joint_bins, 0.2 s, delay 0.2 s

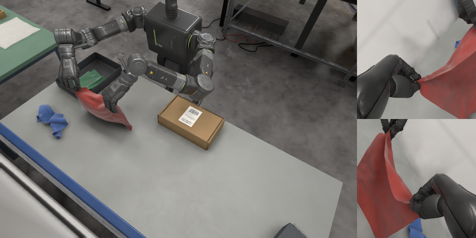R joints 88 26 -45 77 70 -82 -1, 625 -108 1082, 11 10 -99, 74 66 15, 0, tips 15 40 124, 21 50 126, 4 49 125, -13 47 122, -27 49 109. L joints 96 28 -59 83 63 -81 28, 627 106 1099, 14 -6 -99, -93 35 -15, 0, tips 14 -46 123, 23 -51 126, 3 -44 124, -13 -47 122, -28 -49 110. Torso joints 231. Base. Camera 1019 671 1883, -51 -31 -80, -55 83 3

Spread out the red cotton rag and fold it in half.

130 127 130 124 128 130 125 0 128 128 128 128 128 128 128 128 128 128 128 128 128 128 128 129 127 129 126 126 131 126 0 128 128 128 128 128 128 128 128 128 128 128 128 128 128 128 128 128 128 128
